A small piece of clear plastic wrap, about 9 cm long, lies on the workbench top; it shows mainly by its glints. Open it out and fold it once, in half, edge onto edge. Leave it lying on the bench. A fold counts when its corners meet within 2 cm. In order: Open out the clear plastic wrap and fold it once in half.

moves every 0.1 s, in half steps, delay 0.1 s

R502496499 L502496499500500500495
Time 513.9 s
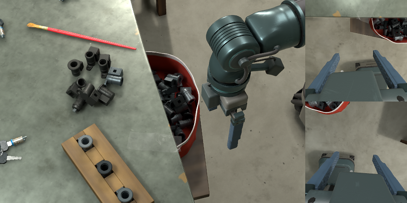C557 R524709478500600500465500594080e548646485 L521709374499600500466499594080e546646382

L496496501498494501500
L486496502494486502490
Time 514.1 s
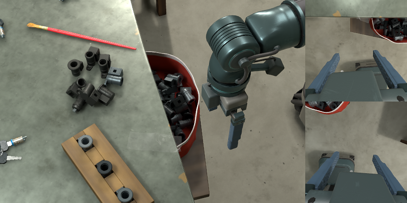C557 R524709477500600500465500594080e548646485 L521709373500600500465500594080e546646382

L478496502490480503500
L475496501490476503489
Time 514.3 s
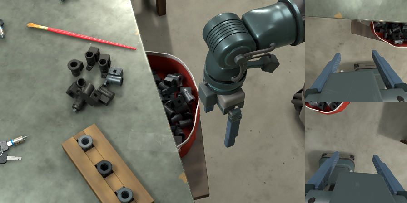C557 R524709477500600500465500594080e548646485 L519709374499600497459502591070e544646383

L473494501488472503500
L471494502488470503493
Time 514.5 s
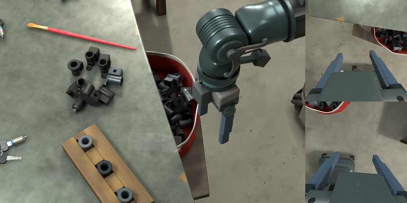C557 R524709477500600500465500594080e548646485 L516709374499600494450505587063e542646385

L470492503489470505500
L469492501487470506493
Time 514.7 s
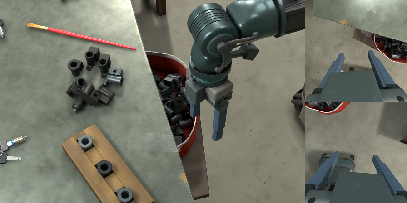C557 R524709477500600500465500594080e548646485 L512708374498599489441508580056e539646388

L468492503486468508500
L465492502486468508492
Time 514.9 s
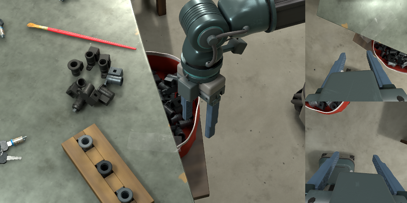C557 R524708477500600500465500594080e548646485 L508708374498599484431510572049e536646390

L467490501488468510500
L468490503488468510493
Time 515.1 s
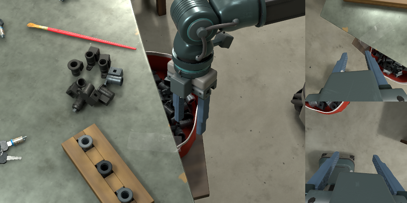C557 R524709477500600500465500594080e548646485 L504707374497598479423511562041e532646393

L467488501486468510500
L467488501487470512494
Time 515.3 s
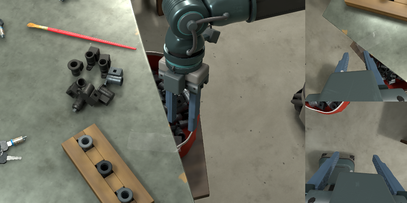C557 R524709477500600500465500594080e548646485 L501706374496596474415511552034e529646396

L470488503487470512500
L471486502489472512494
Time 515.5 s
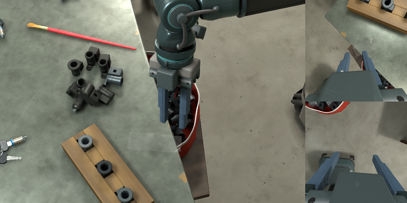C557 R524709477500600500465500594080e548646485 L497705375495595469409509541028e526646399

L471488500489474514500
L473488501489476514496
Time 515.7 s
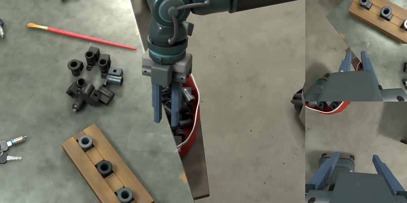C557 R524709477500600500465500594080e548646485 L493704375495593464405507530022e523646401

L476486503491476511500
L478488502491478511500
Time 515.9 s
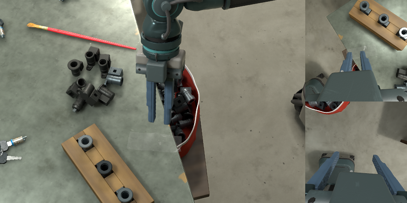C557 R524709477500600500465500594080e548646485 L490703375494592460402503521018e520646404

L485490500494486508500
L494494500
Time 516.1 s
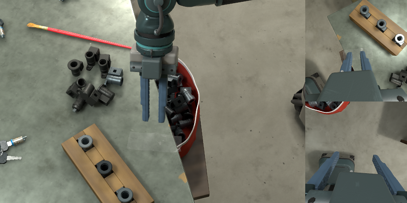C557 R524709477500600500465500594080e548646485 L488702375494590457401500513018e518646406

L500496500
hold
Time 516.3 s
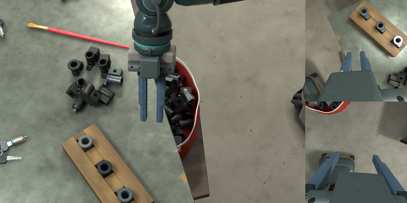C557 R524709477500600500465500594080e548646485 L487702375494590457401499512018e517646406

hold
R502502501e498506501 L502502499e500506500
R501516502e498520501 L502516499e500520500
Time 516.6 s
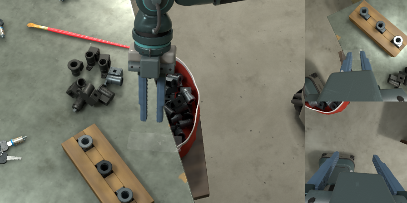C557 R524709477500600500465500594080e548646485 L487702375494590457401499513018e517646406

R500532500e498534501 L502532501e500534500
R502546499e499542498 L501544502e499542496
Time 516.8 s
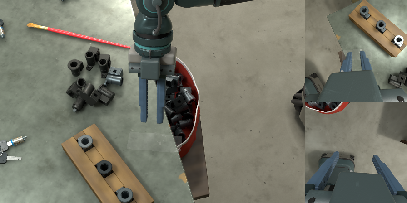C557 R524710478500600500465500594080e548647485 L488704375494590457401499513018e517647406

R502550499e500544500 L500550500e498544494
R502552499e500544500 L502550499e498544494
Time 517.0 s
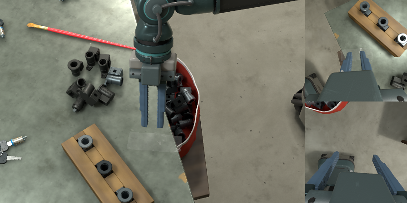C557 R524715478500600500465500594080e548652485 L487709375494590457401499513018e517652406

R502548499e500542500 L502544499e499542498
R502536499e500540500 L502532499e500540506
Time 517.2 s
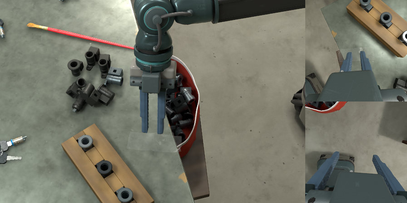C557 R524720478500600500465500594080e548657485 L487715375494591458401499513018e517657405

hold
L502498501
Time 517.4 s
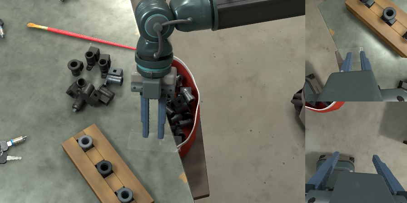C557 R524725477500600500465500594080e548662485 L487719375494590457401500513018e517662406

hold
hold
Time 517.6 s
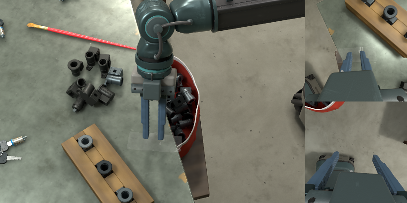C557 R524725477500600500465500594080e548663485 L487719375494590456401500513018e517663406

hold
L502504499508500500500
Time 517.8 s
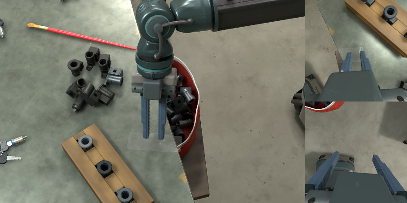C557 R524725477500600500465500594080e548662485 L488719375494590457401500513018e517662406

L502512499518500499500
L502514499522500498500
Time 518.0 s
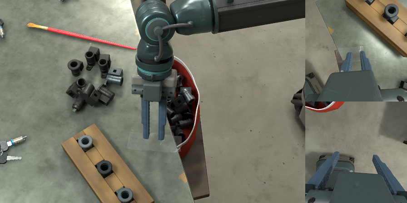C557 R524725477500600500465500594080e548662485 L488720375494592461401499513018e517662405

L502514499522500496500
L502514499528500496500
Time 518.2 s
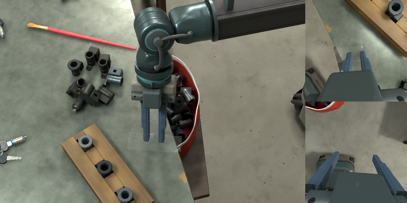C557 R524725477500600500465500594080e548662485 L488722375495595469401499512018e516662401

L502514499534500496500
L502510499538502495500
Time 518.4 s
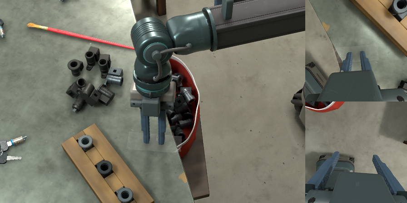C557 R524725477500600500465500594080e548662485 L488724375497598480401499512018e515662395

R500500500 L502508499536502494496
L500506500522500496500
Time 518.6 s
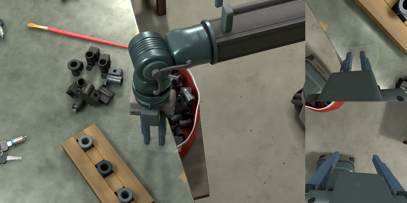C557 R524725478500600500465500594080e548662485 L488724375498600494401499513018e514662387

L500504500508500498496
hold
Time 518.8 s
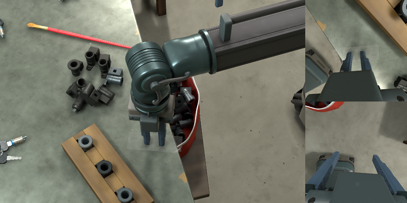C557 R524725478500600500465500594080e548662485 L488724375499600500401499513015e513662382

L498504501500500500497
hold
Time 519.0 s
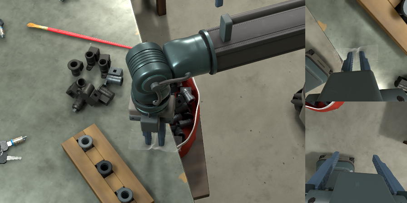C557 R524725478500600500465500594080e548662485 L488724375499600500401499513013e513662381

L498504501500500500497
hold
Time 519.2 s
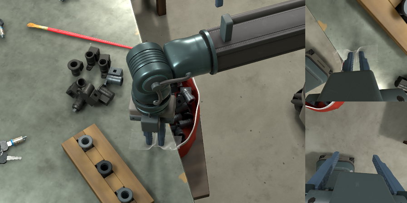C557 R524725478500600500465500594080e548662485 L488724375499600500401499513011e513662381

L496504499500500500497
hold
